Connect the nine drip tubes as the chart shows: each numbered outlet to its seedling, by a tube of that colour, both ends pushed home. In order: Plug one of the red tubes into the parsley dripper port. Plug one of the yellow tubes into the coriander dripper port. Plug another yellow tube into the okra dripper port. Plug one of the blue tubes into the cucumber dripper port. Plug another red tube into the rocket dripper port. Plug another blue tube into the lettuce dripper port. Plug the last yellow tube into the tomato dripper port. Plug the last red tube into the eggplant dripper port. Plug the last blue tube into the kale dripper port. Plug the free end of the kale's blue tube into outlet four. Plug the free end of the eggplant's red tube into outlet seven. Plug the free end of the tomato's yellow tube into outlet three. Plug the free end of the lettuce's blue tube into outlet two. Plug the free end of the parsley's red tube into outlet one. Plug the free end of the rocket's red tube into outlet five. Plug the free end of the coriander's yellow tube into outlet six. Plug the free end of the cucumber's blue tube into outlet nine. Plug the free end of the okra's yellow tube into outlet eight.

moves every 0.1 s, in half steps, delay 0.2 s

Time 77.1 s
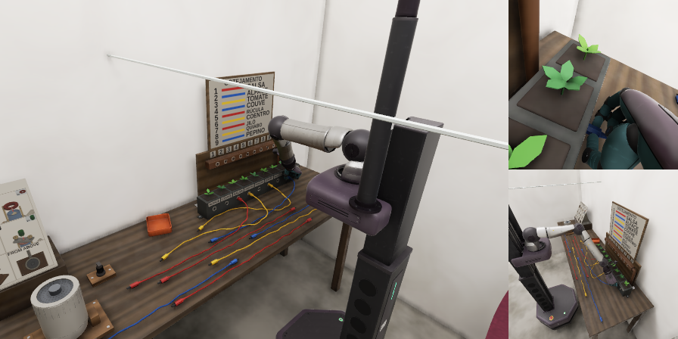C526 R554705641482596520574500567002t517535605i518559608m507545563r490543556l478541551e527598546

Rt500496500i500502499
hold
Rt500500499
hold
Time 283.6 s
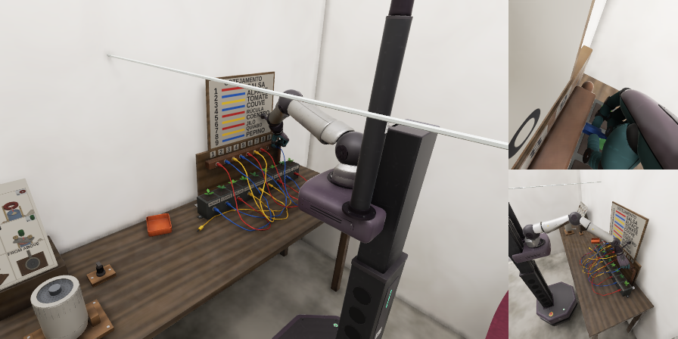C526 R533662655477596514572507568001t516536605i518558607m506545563r490543556l478542551e536572547

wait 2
R486496503
R492496501
R494496499
R496496496t503515492i504484490
Rt500506497i501494497
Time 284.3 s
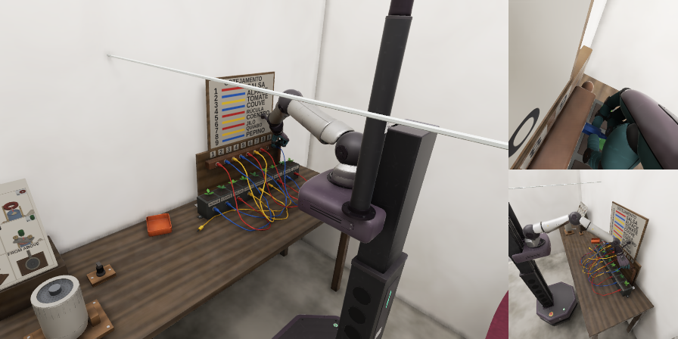C526 R533662654477596514572507569001t517536605i518558608m506545563r490543556l478542551e536572547

Rt499499500i500501500
R494498497t499496501i500503500
Rt500496500
Rt500497500
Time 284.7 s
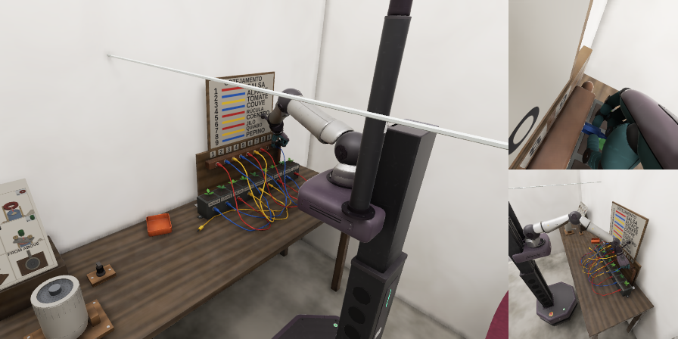C526 R533662654477596514572507569004t516534605i518561608m506545563r490543556l478542551e535571547

Rt500500499
R500496498
R500494498t500498500i499502499m500499502r500499502l500499502
R502484496t501497501i499503499m500499506r500499504
R507474491m500498507l500498505
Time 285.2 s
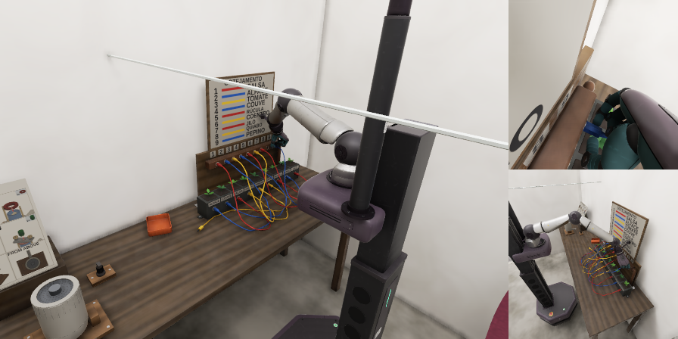C526 R533662654476596514572507569007t516532605i518563608m506544563r490543556l478541551e535571547

R516464482500496500500m500499507r500499506l500499503
R525460472500490500500i500500501m500500506
R525458449500480500500r500500503l501500502
R515458424502472500500r500500502
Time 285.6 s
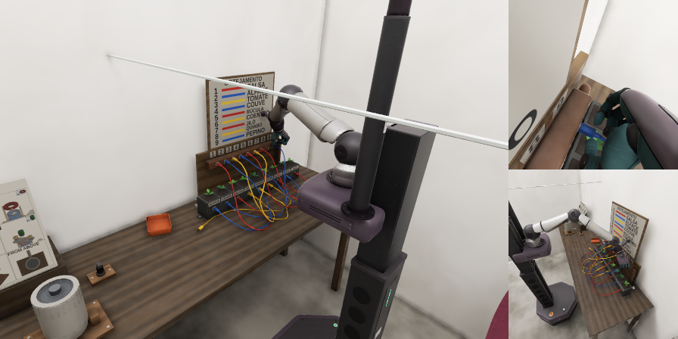C526 R535657652476596514570507571010t517529606i517565607m506543572r490541563l478540556e536564545

R485470403502466500500r500500502
R454482392502464500500l500500502
R433494388502466500500
R425496388502466500500r500499501l500500502
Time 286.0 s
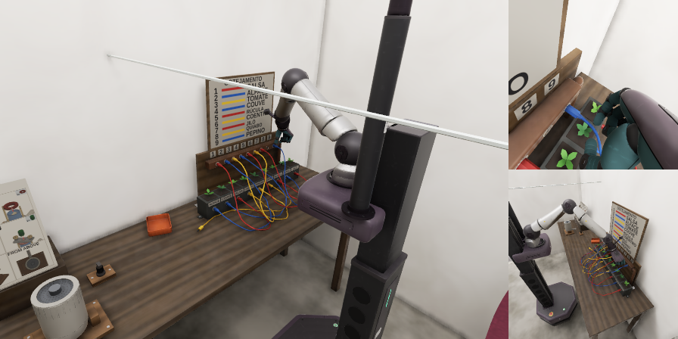C526 R533651638474596510556506583011t517529606i518565608m506543574r490541565l479540557e537548537

R425498388500466500500
R427498388500464500500
R427498388500464500500
R425498388502464500500
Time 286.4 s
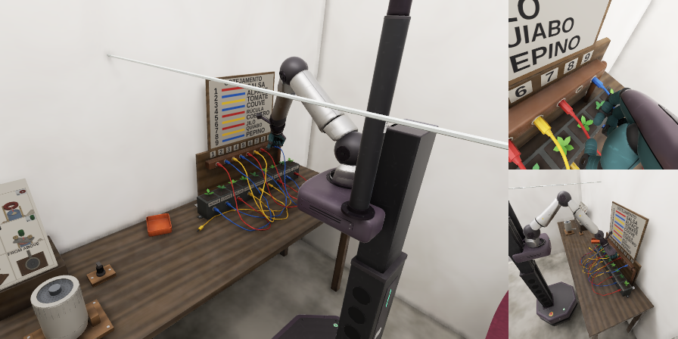C526 R520651618473596506538505592011t517529606i518565608m506543574r490540566l478539559e534538527

R423498389502466500500
R425498388500466502500
R425496388500466502500
R428496390500464502500
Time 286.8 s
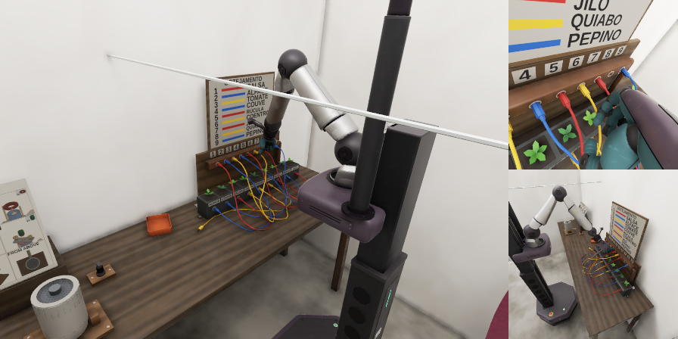C526 R507651599472596501518504598011t517529606i518565608m506543574r490540566l478539559e531532517

R425498388502464500500
R425498388502464500500
R425498388500466502500
R428498390500466502500
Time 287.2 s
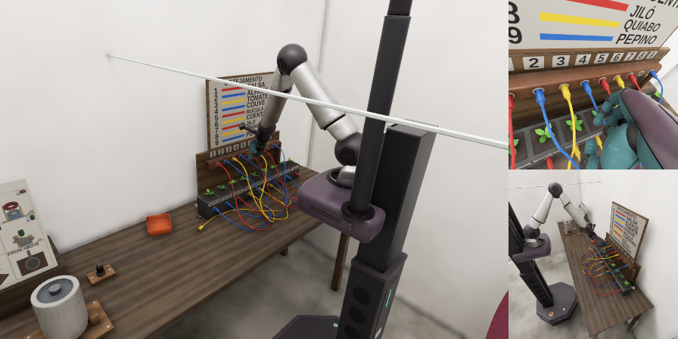C526 R493651580472596496497503600011t517529606i518565608m506543574r490540566l478539559e529529507

R428498390500466502500
R426498390502464502500
R426500390500464502500
R426504390500464502500
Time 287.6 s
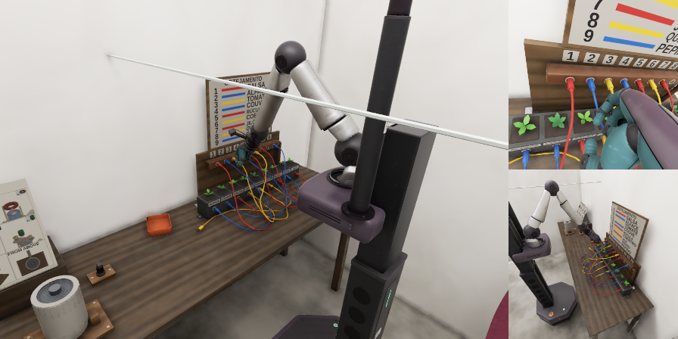C526 R480651561473596491476502597011t517529606i518565608m506543574r490540566l478539559e526526499

R426516392500462502500
R428532396500462502500
R429550404500462502500e457538488
R434568414500462502500
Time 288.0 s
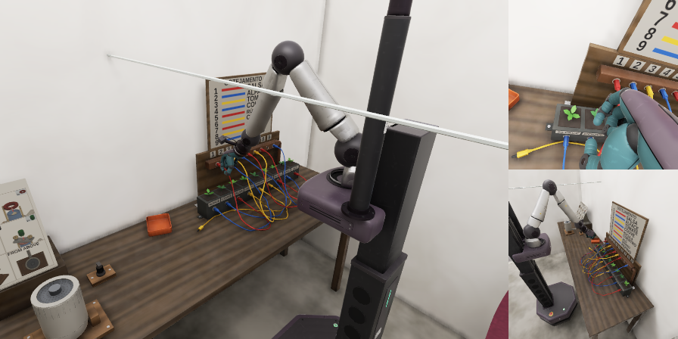C526 R466653542475596486455501589011t517529606i518565608m506543574r490540566l478539559e523528493

R439584425500462502500
R446598435500464504500
R455610452500466504500
R465618467500470502500
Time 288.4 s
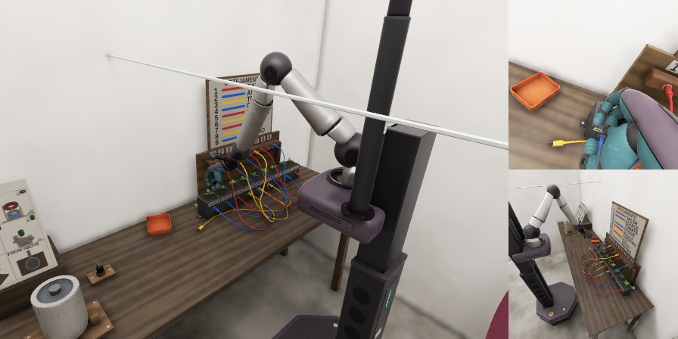C526 R455667528478596481436501577011t517529606i518565608m506543574r490540566l478539559e513538494

R481624490500478502500e445612539
R495622511500484502500e456614540
R506610526e468604541
R513590533
